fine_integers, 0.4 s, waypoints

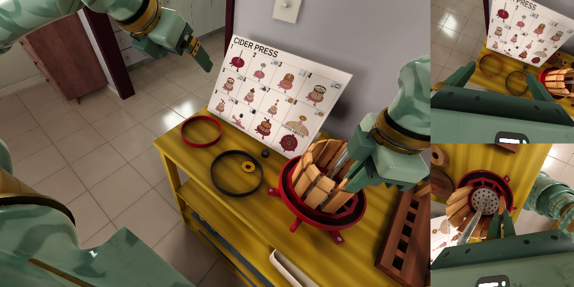R 450 -62 1000, -1 0 -100, -93 -36 1, 7. L 456 329 1131, 63 0 -77, -1 -100 0, 110. Base. Camera 147 44 1331, 55 37 -75, 55 -83 0
44996,-6194,100027,25891,-17668,-57,729,45643,32910,113071,29551,-67,10561,11000,0,0,0

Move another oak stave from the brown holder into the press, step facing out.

44937,-6111,98481,25896,-17674,-48,29,45637,32900,113081,29549,-71,10568,11000,-3,3,1
